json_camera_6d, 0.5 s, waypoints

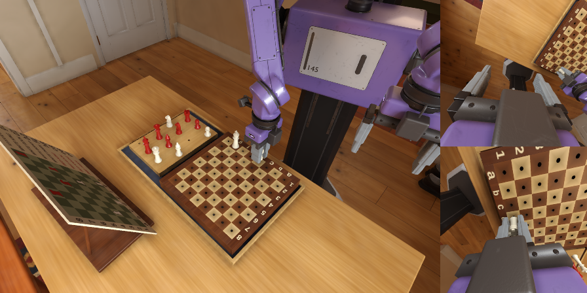R 111 24 762, 0 69 72, -70 51 -49, 19. L 307 14 498, 0 69 72, -87 -36 34, 94. Camera 640, 0 -69 -72
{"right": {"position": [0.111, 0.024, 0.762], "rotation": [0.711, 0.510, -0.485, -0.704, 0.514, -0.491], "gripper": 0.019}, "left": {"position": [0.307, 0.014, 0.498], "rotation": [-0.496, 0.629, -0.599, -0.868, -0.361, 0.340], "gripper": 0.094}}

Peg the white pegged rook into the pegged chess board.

{"right": {"position": [0.111, 0.030, 0.769], "rotation": [0.711, 0.509, -0.485, -0.704, 0.513, -0.492], "gripper": 0.000}, "left": {"position": [0.307, 0.014, 0.498], "rotation": [-0.495, 0.629, -0.599, -0.869, -0.360, 0.339], "gripper": 0.094}}
